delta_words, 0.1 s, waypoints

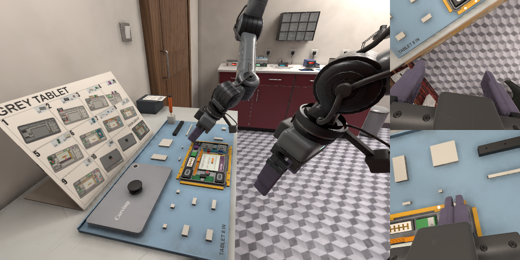R -12 346 595, -55 82 13, 24 0 97, 5. L 167 257 285, -16 96 23, 82 0 58, 94. Base. Camera 395, -1 47 88, 100 1 0

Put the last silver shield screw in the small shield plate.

R right 50 near 16 tipaway 1 cw 5 tipleft 2 open 2 L right 1 down 1 B501500500
